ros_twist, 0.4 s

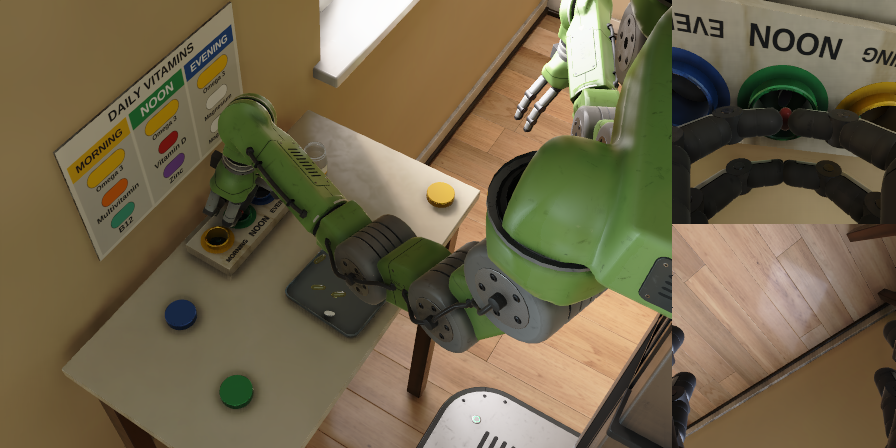R 269 -550 -8, 0 0 -100, 57 82 0, 126, tips 18 -74 147, 18 74 147, -18 74 147, -18 -74 147. L 648 41 36, 24 3 -97, -13 99 0, 3, tips 18 10 130, 18 -9 130, -18 -6 130, -18 6 129. Base. Camera 17 667 1144, 33 -50 -80, -84 -54 0

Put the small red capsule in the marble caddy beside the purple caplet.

right_twist: {linear: {x: 0.000, y: 0.000, z: 0.000}, angular: {x: 0.00, y: 0.00, z: 0.00}}
right_gripper: {position: 0.126}
right_thumb: {thumb_x: 0.000, thumb_y: 0.000, thumb_z: 0.000}
right_index: {index_x: 0.000, index_y: 0.000, index_z: 0.000}
right_middle: {middle_x: 0.000, middle_y: 0.000, middle_z: 0.000}
right_ring: {ring_x: 0.000, ring_y: 0.000, ring_z: 0.000}
left_twist: {linear: {x: 0.001, y: -0.001, z: 0.009}, angular: {x: 0.00, y: 0.00, z: 0.00}}
left_gripper: {position: 0.007}
left_thumb: {thumb_x: 0.000, thumb_y: 0.017, thumb_z: 0.006}
left_index: {index_x: 0.000, index_y: -0.019, index_z: 0.006}
left_middle: {middle_x: 0.000, middle_y: -0.017, middle_z: 0.006}
left_ring: {ring_x: 0.000, ring_y: 0.017, ring_z: 0.006}
cmd_vel: {linear: {x: 0.000, y: 0.000}, angular: {z: 0.000}}
